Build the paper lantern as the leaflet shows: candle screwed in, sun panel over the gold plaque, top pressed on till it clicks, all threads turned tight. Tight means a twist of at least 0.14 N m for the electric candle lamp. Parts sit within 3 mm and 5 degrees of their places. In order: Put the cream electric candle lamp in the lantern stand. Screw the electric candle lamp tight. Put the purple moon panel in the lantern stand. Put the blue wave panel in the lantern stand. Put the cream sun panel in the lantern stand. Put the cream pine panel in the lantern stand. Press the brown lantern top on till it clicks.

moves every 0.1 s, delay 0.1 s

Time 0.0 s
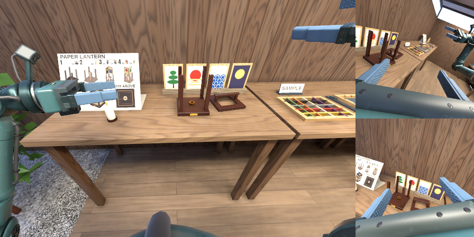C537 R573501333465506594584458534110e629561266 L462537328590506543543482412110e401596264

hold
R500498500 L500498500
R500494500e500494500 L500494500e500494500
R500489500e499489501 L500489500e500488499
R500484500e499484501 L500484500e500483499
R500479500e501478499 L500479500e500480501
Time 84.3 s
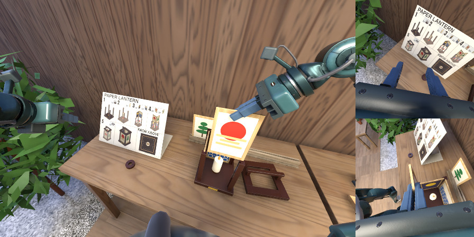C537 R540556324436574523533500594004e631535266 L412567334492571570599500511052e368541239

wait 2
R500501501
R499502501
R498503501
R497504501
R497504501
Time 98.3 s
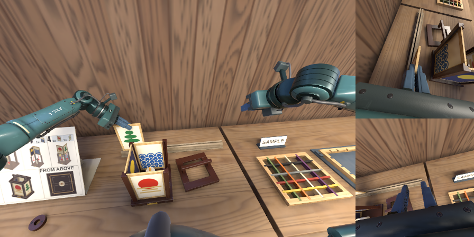C537 R566567352492571570599500511028e630536268 L447602366568572511511504401004e398558287

L504463478499498499500
L506460478500496499500
L509457479500494500500
L511453483500491500500
L513452488499488499500
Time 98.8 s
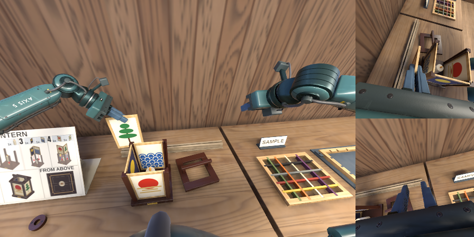C537 R566567352492571570599500511028e630536268 L450584356568572515517504402004e386550278

L514452491499486499500
L515454493500485500500e495476493
L517461492500483500500e496476493
L519469491500480499500e497477493
L522479489500477499500
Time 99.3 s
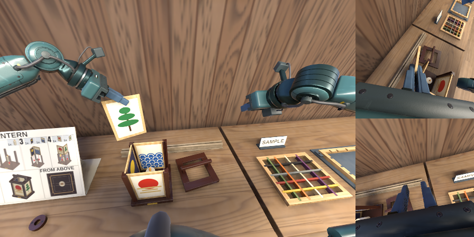C537 R566567352492571570599500511028e630536268 L459558350561572534546503411004e382538273

L524487488499475499500
L526494486499473499500
L526497485500471499500
L526499485500470499500
L526499485499470499500
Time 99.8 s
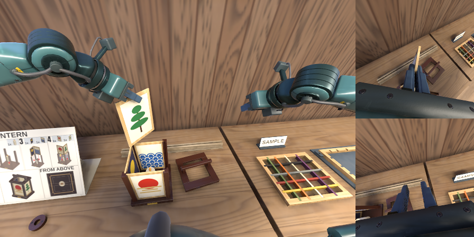C537 R566567352492571570599500511028e630536268 L472553343539571558582502443004e385527274

L525500484499471499500
L525500483499471499500
L523501484500472499500e548474524
L521503485500475500500e549477520
L517504488500480500500e540484514
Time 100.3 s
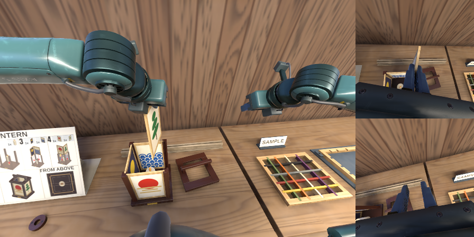C537 R566567352492571570599500511028e630536268 L485554334506572570600501491004e405513286

L512505491499486499500
L507505495499491499500
L503504497500495500500
hold
L501501500
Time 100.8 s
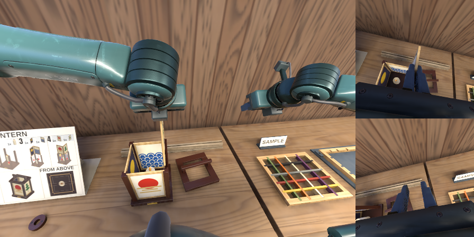C537 R566567352492571570599500511028e630536268 L490556330492572569599500511004e419508291

hold
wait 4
L500501499
L500503499
L500504499
L501505499
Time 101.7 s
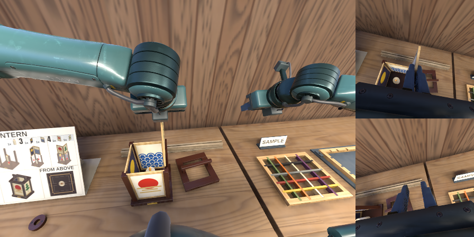C537 R566567352492571570599500511028e630536268 L490556330492572569599500511004e420509292

L501505499500501499500
L501505499
L500505500
L500505500
L500504500
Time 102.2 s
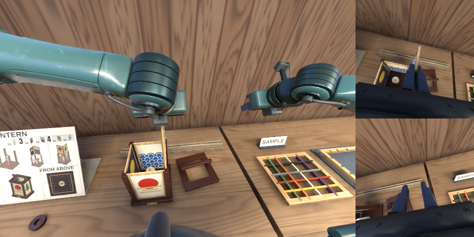C537 R566567352492571570599500511028e630536268 L490559330493572569599499510004e420510292

L500504500
L500504500
hold
hold
hold
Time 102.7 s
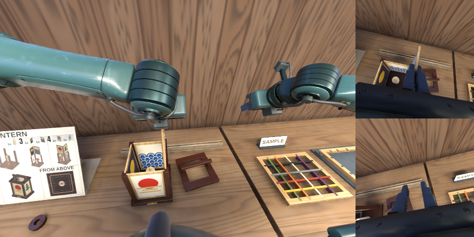C537 R566567352492571570599500511028e630536268 L490561330493572569599500510004e420511293

hold
hold
L501499500
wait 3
L501504500
L501510500
L500519500
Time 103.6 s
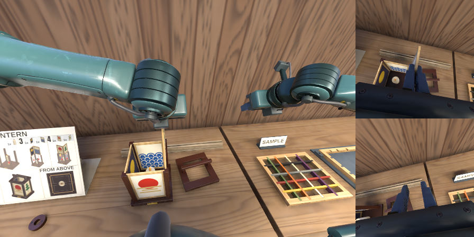C537 R566566352492571570599500511028e630536268 L491561330493572569599500510004e420511293

L500527500
L501534500
L501538499e506517509
L501540499e507516508
L501540499e507520508
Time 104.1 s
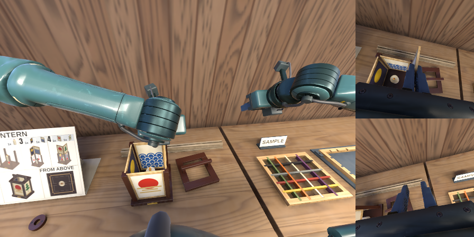C537 R566567352492571570599500511028e630536268 L491574330493572569599500511004e422518297

L501540500e506523508
L501539499
L501537499
L501533499
L500526499
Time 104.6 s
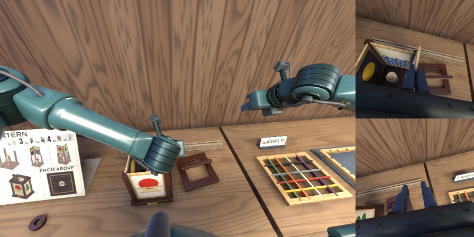C537 R566567352492571570599500511028e630536268 L491597330493572569599500510004e425530301

L500519499
L500511499
L500505499
L500502499
hold
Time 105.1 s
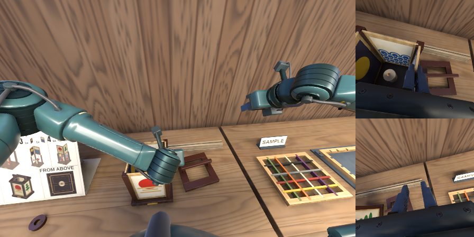C537 R566567352492571570599500511028e630536268 L491606330494572569599499510004e426536302

hold
L500500499500500501518
hold
hold
hold
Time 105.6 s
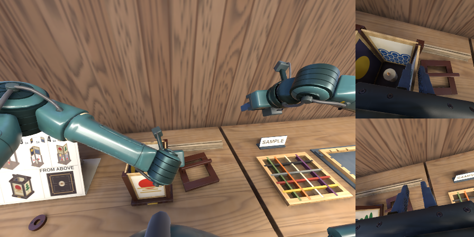C537 R566567352492571570599500511028e630536268 L491607330493572569600500510021e427536302

hold
hold
R498503500500498500506 L500496501
R495507499500495500509 L500492501e500492499
R491512498500491500500 L499486500e499488498
R487517497500487500503 L499481500500500500503
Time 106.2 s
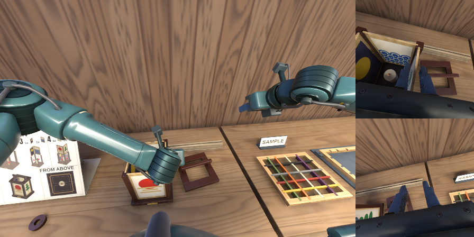C537 R565568352490571570599500514037e630536268 L491605330493572569599500510022e427535302

R482523496499482499500 L494476501
R478529496499477499504 L488474501
R474533495499474499500 L480473501
R472536494499472499500 L473474501500499500503
R471537493500471499500 L464477502e462483479
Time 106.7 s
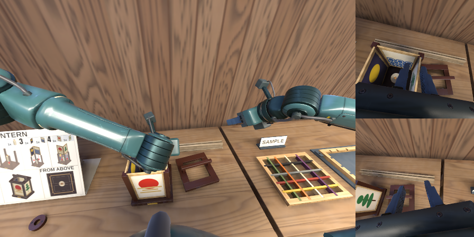C537 R555582350467572561588499548044e630539268 L486593330493572569600500510025e419527298

R472538492500471499500 L458480503e455485473
R473537492499471499500 L453483503e453492468
R473537492499470499503 L450485502e452496463
R473537492499470499500 L449485502e453499458
R474537491500471499500 L449485502501500500500e457502454
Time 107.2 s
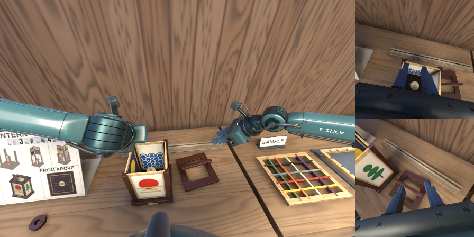C537 R541600346444574538555498584044e625542279 L466583331493572569599500511028e396521283

R474537491500471499500 L449486503
R475537491500471499500 L450485503
R477534492499472500500 L450485503500499500500
R480530492499475500500 L450485502
R484525493500480499500 L453486502
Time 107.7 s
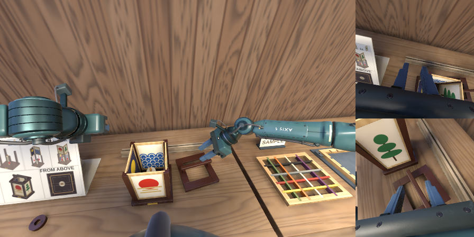C537 R526622342435576500499500600047e613553294 L436574333493571570599500511028e375526257

R487520495501484499500 L458488502
R492514497500489499500 L465490502
R495509498500493500500 L473492501
R498504499500497500500 L482494501
L488496501
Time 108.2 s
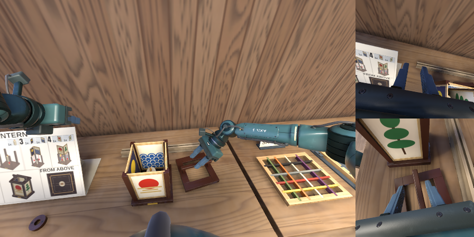C537 R520631339438576483473500596047e603560301 L416568334493571570599500511028e369533240

R500500501
L498500500
L500500500
hold
R500501500
R501504501
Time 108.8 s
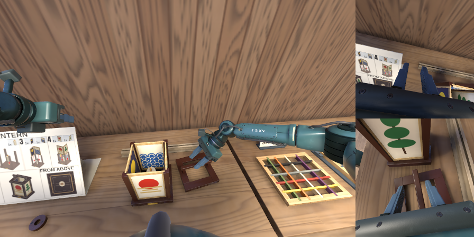C537 R520632339438576482472500596047e603560301 L412567334492571570599500511028e368534238

R501508502500500500494
R501513503
R501518503500499500490
R501519502
R501518501e494506502
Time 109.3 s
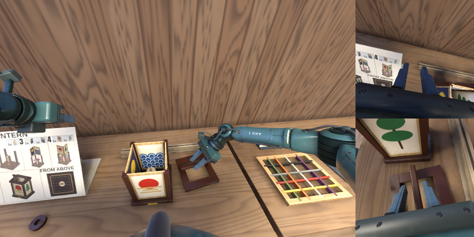C537 R520637341438576481471500596036e601563302 L412567334492571570599500511028e368534238

R501515501 Le501496500
R500513501
R500510499
R500507500500500500497
hold
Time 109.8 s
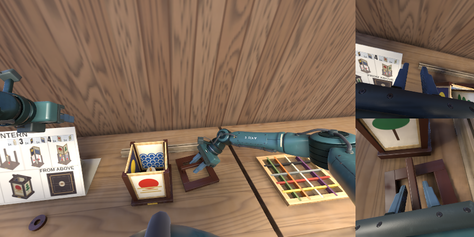C537 R520645341438576481471500596035e598567302 L412567334492571570599500511028e368533238

R500501500
hold
R500500499500500500474
hold
hold
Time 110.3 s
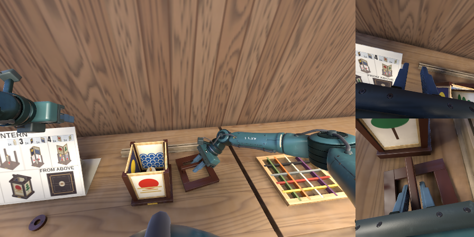C537 R520646341438576481471500596019e598567302 L412567334492571570599500511028e368533238

hold
hold
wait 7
R500497500
R499493500
R499485500
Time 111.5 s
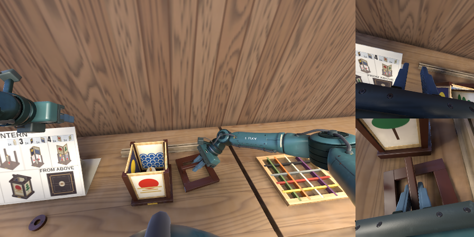C537 R520645341438576481471500596016e598567302 L412567334492571570599500511028e368533238

R498476500
R497465500
R496457499500501500500
R495451499
R494448498
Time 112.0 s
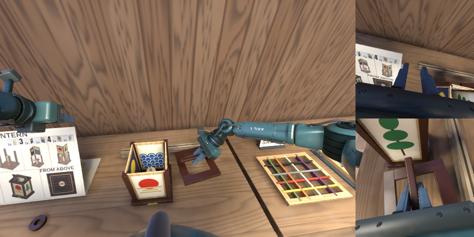C537 R519631340438577482472500596016e602559302 L412567334492571570599500511028e368533238

R493446498500500500500e506472500
R493445499e504472500
R491447498500501500500e503474500
R489450497
R483455495500501500500
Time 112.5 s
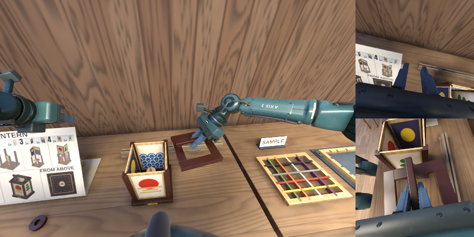C537 R515600339438577483473500596016e605545301 L412567334492571570599500511028e368532238

R475460493500502500500
R466469490500503500500
R460475487500504500500
R454480485500505500500
R451483485500505501500e469480514
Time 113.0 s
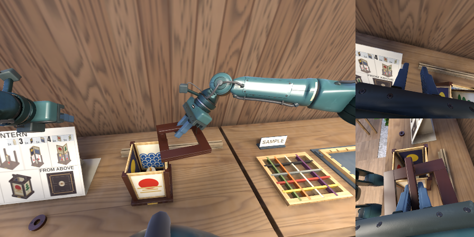C537 R498582334438577487479500598016e599535305 L412566334492571570599500511028e368533238

R451484485500505501500
R455485486500505500500
R461487488500504500500
R468489490500503500500
R478492493500502501500
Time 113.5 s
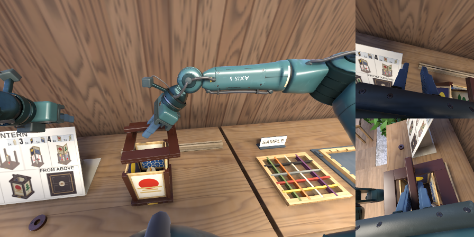C537 R474574327437577492487500599016e582525311 L412567334492571570599500511028e368533238

R487495496500502501500
R494498498
hold
R500500500
hold
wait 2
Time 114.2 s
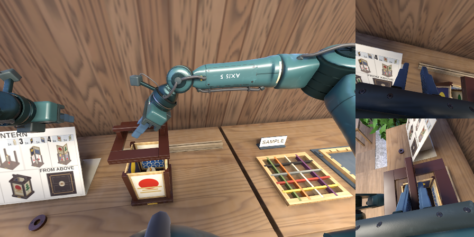C537 R469573325436577493489500599016e577523312 L412567334492571570599500511028e368533238

R501504500
R501510500
R501520500
R501527500500501500500
R501531500
R501530500e497510503
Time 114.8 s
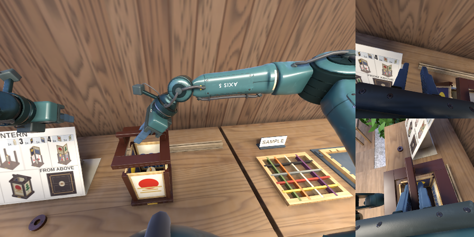C537 R469580325436576494490500599016e577526313 L412567334492571570599500511028e368533238

R501525500
R501518500500501500500
R501511500
R501507500
R500504500
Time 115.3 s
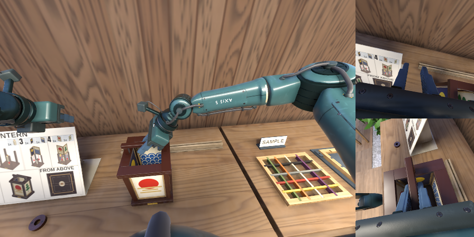C537 R470592325436576494491500600016e576531314 L412567334492571570599500511028e368533238

R500502500
hold
hold
R500504500
R500508500
R500510500
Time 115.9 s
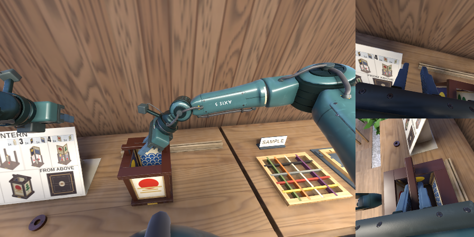C537 R470594325436576494491500600016e576532314 L412567334492571570599500511028e368533238

R501512500
R501515500
R501517499
hold
hold
